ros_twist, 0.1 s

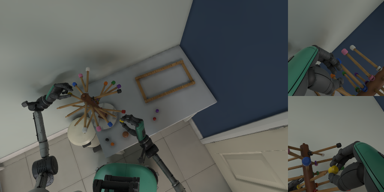R 460 -38 233, 42 91 2, 58 -28 77, 11, tips 16 34 124, 23 60 125, 6 59 124, -10 43 56, -22 42 51. L 585 258 255, -13 -98 13, -95 8 -31, 14, tips 15 -32 125, 24 -61 126, 6 -61 125, -10 -40 66, -21 -39 60. Base. Camera 296 -165 1079, 34 3 -94, 7 -100 -1

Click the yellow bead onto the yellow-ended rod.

right_twist: {linear: {x: 0.000, y: 0.000, z: 0.000}, angular: {x: 0.00, y: 0.00, z: 0.00}}
right_gripper: {position: 0.000}
right_thumb: {thumb_x: -0.001, thumb_y: 0.009, thumb_z: -0.010}
right_index: {index_x: 0.006, index_y: -0.010, index_z: -0.011}
right_middle: {middle_x: 0.001, middle_y: -0.012, middle_z: -0.005}
right_ring: {ring_x: 0.000, ring_y: 0.000, ring_z: 0.000}
right_little: {little_x: 0.000, little_y: 0.000, little_z: 0.000}
left_twist: {linear: {x: -0.014, y: -0.048, z: 0.003}, angular: {x: 0.00, y: 0.00, z: 0.00}}
left_gripper: {position: 0.014}
left_thumb: {thumb_x: 0.000, thumb_y: 0.000, thumb_z: 0.000}
left_index: {index_x: 0.000, index_y: 0.000, index_z: 0.000}
left_middle: {middle_x: 0.000, middle_y: 0.000, middle_z: 0.000}
left_ring: {ring_x: 0.000, ring_y: 0.000, ring_z: 0.000}
left_little: {little_x: 0.000, little_y: 0.000, little_z: 0.000}
cmd_vel: {linear: {x: 0.000, y: 0.000}, angular: {z: 0.00}}
